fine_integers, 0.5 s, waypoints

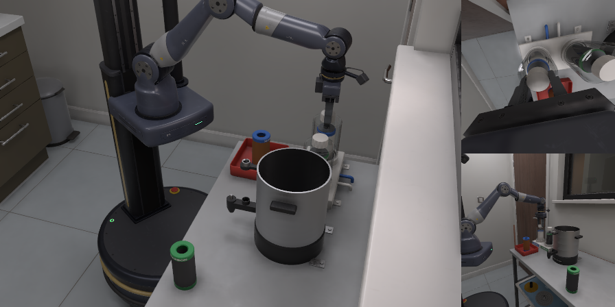R 588 277 197, 0 0 -100, 65 -76 0, 43. Base. Camera 1400 -701 957, -65 49 -59, 61 79 -1
58810,27656,19736,29447,10935,-36,4301,0,0,0

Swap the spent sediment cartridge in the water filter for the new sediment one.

58827,27708,19631,28553,12795,-18,5801,3,9,2
